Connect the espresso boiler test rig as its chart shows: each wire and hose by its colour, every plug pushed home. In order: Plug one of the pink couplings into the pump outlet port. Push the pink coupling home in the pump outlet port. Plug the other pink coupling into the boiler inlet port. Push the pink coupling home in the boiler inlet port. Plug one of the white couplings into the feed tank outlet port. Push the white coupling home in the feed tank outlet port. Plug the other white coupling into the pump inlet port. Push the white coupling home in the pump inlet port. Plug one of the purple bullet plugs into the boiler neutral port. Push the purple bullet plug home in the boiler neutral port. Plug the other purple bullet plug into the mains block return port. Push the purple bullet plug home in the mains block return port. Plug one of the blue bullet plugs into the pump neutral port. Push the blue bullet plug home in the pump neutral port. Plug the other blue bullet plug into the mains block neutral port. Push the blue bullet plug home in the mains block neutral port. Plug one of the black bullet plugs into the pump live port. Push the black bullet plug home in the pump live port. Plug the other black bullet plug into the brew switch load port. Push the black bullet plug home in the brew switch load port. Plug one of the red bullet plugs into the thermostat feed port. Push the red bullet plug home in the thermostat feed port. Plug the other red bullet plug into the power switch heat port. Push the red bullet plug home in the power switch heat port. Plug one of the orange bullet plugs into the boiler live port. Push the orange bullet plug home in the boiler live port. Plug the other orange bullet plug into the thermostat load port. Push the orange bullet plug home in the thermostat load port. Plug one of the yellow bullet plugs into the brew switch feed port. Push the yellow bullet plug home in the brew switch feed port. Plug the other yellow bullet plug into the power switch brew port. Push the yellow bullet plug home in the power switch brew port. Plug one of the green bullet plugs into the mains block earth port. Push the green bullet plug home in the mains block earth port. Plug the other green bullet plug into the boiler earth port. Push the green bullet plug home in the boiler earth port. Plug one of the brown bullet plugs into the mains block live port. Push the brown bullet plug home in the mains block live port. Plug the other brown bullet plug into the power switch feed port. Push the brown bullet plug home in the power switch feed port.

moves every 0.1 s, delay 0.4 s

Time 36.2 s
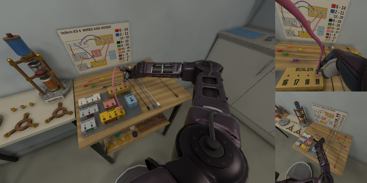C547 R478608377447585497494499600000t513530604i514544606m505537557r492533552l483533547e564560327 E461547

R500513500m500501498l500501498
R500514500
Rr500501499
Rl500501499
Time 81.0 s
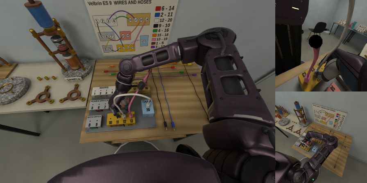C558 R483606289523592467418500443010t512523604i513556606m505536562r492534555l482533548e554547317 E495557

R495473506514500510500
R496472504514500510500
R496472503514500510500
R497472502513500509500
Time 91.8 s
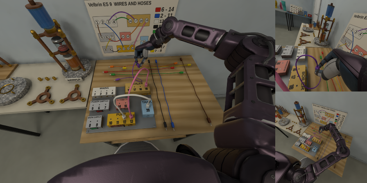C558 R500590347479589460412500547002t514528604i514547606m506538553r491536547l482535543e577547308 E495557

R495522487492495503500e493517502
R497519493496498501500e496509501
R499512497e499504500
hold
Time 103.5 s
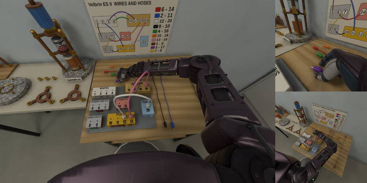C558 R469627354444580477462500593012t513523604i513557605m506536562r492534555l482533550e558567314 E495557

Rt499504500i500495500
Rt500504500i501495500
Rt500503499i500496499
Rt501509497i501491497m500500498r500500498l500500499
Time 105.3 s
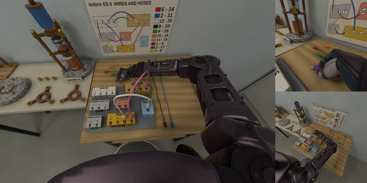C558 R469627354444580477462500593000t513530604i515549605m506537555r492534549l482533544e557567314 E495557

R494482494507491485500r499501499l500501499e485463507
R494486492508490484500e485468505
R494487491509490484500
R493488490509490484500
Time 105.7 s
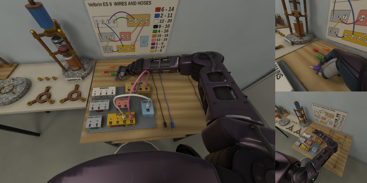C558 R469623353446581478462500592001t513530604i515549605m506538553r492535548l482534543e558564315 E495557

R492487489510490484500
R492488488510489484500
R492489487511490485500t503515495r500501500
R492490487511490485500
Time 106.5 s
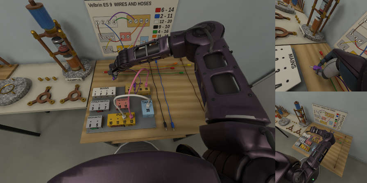C558 R465613347490599493438500578001t513530604i515549605m506538553r491536547l482535542e545543317 E495557

R492492486513489488500
R492493485514489488500
R492494485514490489500e482492497
R492495485515490489500e483498498
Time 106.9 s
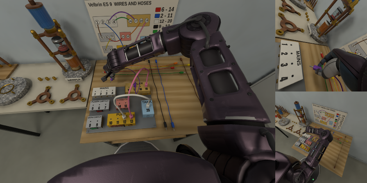C558 R463609343508599509428500569001t514530604i515549605m506538553r491536547l482535542e539539317 E495557

R492496485515490490500e483500498
R493498484515490490500e481499497
R493499483515490491500e481501497
R493500484516490491500e484509499
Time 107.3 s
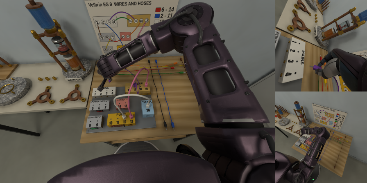C558 R461607339519595526420500560001t514530604i515549605m506538553r491536547l482535542e532534316 E495557

R492501484516490492500e485516500
R492502484517490492500e485518500
R493504484517490493500e485516499
R495507485516490493500e477503494
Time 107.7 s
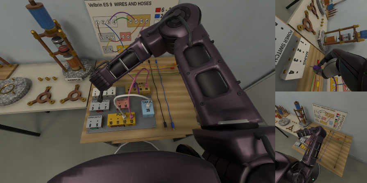C558 R459606333526583550412500547001t514530604i515549605m506538553r491536547l482535542e525534315 E495557

R496511489511493496500e476497492
R497513494506497498500e480497493
R499510497e489501496
hold
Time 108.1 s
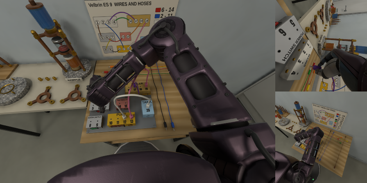C558 R456606328526567570406500535001t514530604i515549605m506538553r491536547l482535542e520540315 E495557

hold
Rt503515494
hold
R500501500
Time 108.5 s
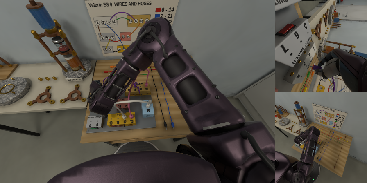C558 R455610326524560576405500530001t514530604i515549605m506538553r491536547l482535542e512540312 E495557

R500503500e503506502
R501505500499500500500e505508503
R500505500e503508502
R500504500
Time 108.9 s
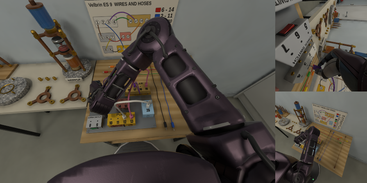C558 R455610326524560576405500530001t515530604i515549605m506538553r491536547l482535542e512540312 E495557

R500504499
R500503499
R500503499
R500503500
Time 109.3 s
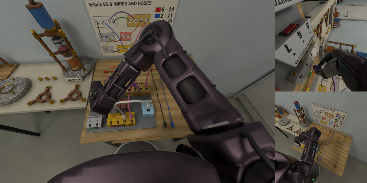C558 R455611326524561575405500530001t515530604i515549605m506538553r491536547l482535542e513542313 E495557

R500503500
hold
hold
hold
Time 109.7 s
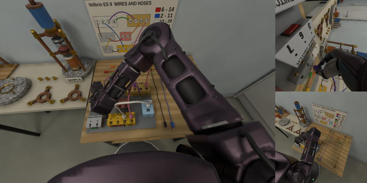C558 R455612326524561575405500530001t515530604i514549605m506538553r491536547l482535542e513543313 E495557

R499501499t503516494i502484493
R500502499t503517494i502482493
R500503500
R501505500i500482492
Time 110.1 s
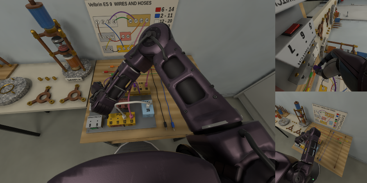C558 R455613326524561575405500530001t515530604i515549605m506538553r491536547l482535542e513543313 E495557

R501506500
R502506499
R501504500
hold
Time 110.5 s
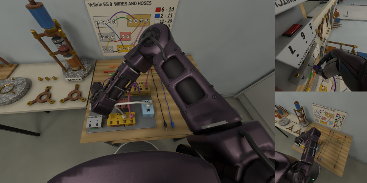C558 R455613327524561576405500530000t515531604i517550606m506538553r491536547l482535542e513543313 E495557

Rt504518493i499482492
hold
hold
Rt503509497i499489496
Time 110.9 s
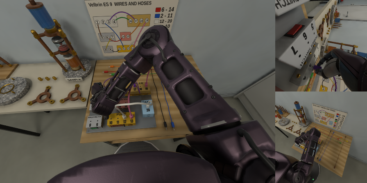C558 R455614326524561576405500530000t514530604i518549605m506538553r491536547l482535542e513544313 E495557

R500502499t500499500i499500500
R500501499t500498500i500502500
R500500499t501496500i501504500
R500498499t501497500e498495499
R499496499
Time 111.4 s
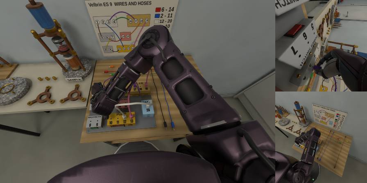C558 R455614326524561576405500530001t514530604i518549606m506538553r491536547l482535542e513544313 E495557

R499492501t499499500i497501500m500499504r500500501l500499501
R500489502t499506500i495497500m499499509r500498509l501498508e507495502
R501487502
R500489501i498495500
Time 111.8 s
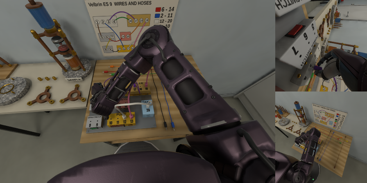C558 R455614326524561575405500530006t514526605i518552606m506538553r491536547l482535542e513544313 E495557

Rt499506500i500494500
Rt499505500i500494500
R500500499t500505500i501493499
Rt500507499i501493498
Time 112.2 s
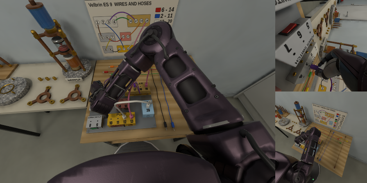C558 R455611327524561575405500530002t513529605i514551606m505536560r492534554l482533548e514542313 E495557

R500502499t500508499i501492498
R500504499t501511496i502488496r500500499l500500499
R500506499t502518492i504480492m501500497r500500497l500500498
R500507499t503526489i505473487
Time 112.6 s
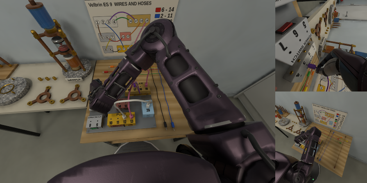C558 R455610327524561575405500530000t513533605i513547606m505537562r491534556l482533550e514541313 E495557

R500507499t503526489l501500498
R501508499m500500497r500500498l501500498
R501509500r500500498e499503500
R501510500m500500497r500500498l500500498e496503499
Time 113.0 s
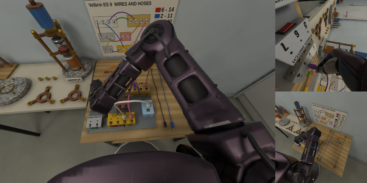C558 R455610327524561576405500530000t512534606i513546606m505537561r491534555l482533549e514542314 E495557

R501510500m500500497r500500498l500500498
R501510499r500500498
R501509499m500500498r500500498l500500498
Rm500501498r500501498
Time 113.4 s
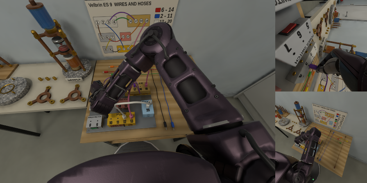C558 R455611327524561576405500530000t511536605i513546606m506537557r492534552l483533547e514543314 E495557

Rl500501499
Rl500501499
Rr500501499
R500505500l500501499
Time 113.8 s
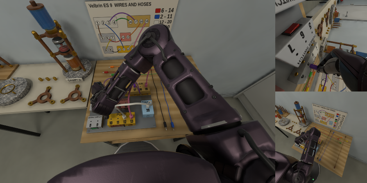C558 R456614327524560576405499531000t510537605i513546606m506537554r492534550l482533545e513544314 E495557

R499501501
R499499501t504521491i504476489
R499498501t503508496i502488495m500499504r500499503l500500501
R499498500t502494499i499503499m500498507l501499504
R499498500t502489499i499508499m500500506r500499506l501498506
R499497500t503489499i499509499m500500505r500499505
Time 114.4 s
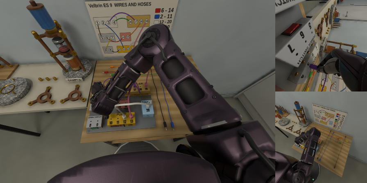C558 R455613327524560576405499531000t510537605i514546606m506538553r492535548l482535543e513544314 E495557

R500496499t502491500i499509500m500500503l500499503
R499494497t500497500i499503500m500500502r500500502
R498490492l500500501e491485494
R496487487498500501500t500496500i500504500
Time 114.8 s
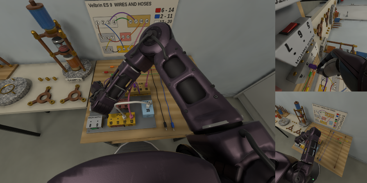C558 R455612327524561575405500530000t511532604i513547605m506536559r492534551l482534546e514543313 E495557

R494485483493500502500e501489498
R495483484488500503500e516498505
R496481488485500505500e525504509
R497479491483500506500e530507510
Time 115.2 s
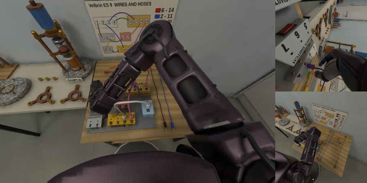C558 R455611326524561575405500530009t513524604i513555605m506537562r492534555l482533549e513540313 E495557

R498479494483500506500e530509509
R499478496483500505500e528507507
R499477497482500505500e526501505
R499477497482500506500e522493502
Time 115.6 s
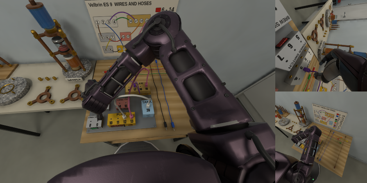C558 R453604320522571567405500530015t513520604i513559605m506537562r492534555l482533550e517537314 E495557

R499477497482500506500e521491501
R501474500488500504500
R504468504496500502500
R511464511504499499500
